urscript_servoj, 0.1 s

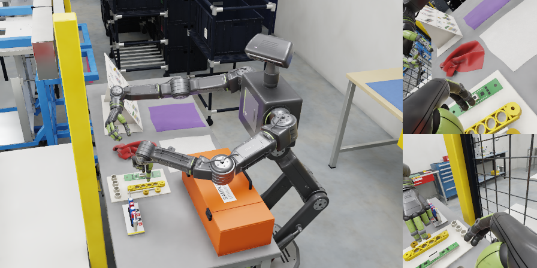R joints 76 16 -42 18 107 -84 -31, 637 -137 142, -39 64 -66, 79 60 12, 40, tips 15 19 125, 24 74 125, 7 74 125, -10 40 66, -22 39 59. L joints 77 26 -74 63 105 -72 -57, 569 80 81, -1 -1 -100, -3 100 0, 46, tips 15 -17 124, 24 -77 125, 6 -78 126, -10 -41 66, -21 -39 60. Torso joints 419. Base. Camera 758 1541 1257, -23 -80 -55, -97 25 3
servoj([1.3286, 0.2872, -0.7300, 0.3153, 1.8641, -1.4631, -0.5475]) # right
rq_move(149) # right
set_thumb([0.015, 0.019, 0.125]) # right
set_index([0.024, 0.074, 0.125]) # right
set_middle([0.007, 0.074, 0.125]) # right
set_ring([-0.010, 0.040, 0.066]) # right
set_little([-0.022, 0.039, 0.059]) # right
servoj([1.3381, 0.4454, -1.2883, 1.0972, 1.8393, -1.2543, -0.9954]) # left
rq_move(133) # left
set_thumb([0.015, -0.017, 0.124]) # left
set_index([0.024, -0.077, 0.125]) # left
set_middle([0.006, -0.078, 0.126]) # left
set_ring([-0.010, -0.041, 0.066]) # left
set_little([-0.021, -0.039, 0.060]) # left
set_torso([0.419])
set_base([0.000, 0.000, 0.0000])

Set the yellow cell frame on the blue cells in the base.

servoj([1.3288, 0.2869, -0.7300, 0.3144, 1.8641, -1.4632, -0.5479]) # right
rq_move(148) # right
set_middle([0.007, 0.074, 0.126]) # right
set_ring([-0.010, 0.040, 0.065]) # right
set_little([-0.021, 0.039, 0.059]) # right
servoj([1.3342, 0.4446, -1.2896, 1.1007, 1.8358, -1.2485, -0.9919]) # left
rq_move(135) # left
set_thumb([0.015, -0.018, 0.124]) # left
set_index([0.024, -0.078, 0.125]) # left
set_middle([0.006, -0.077, 0.125]) # left
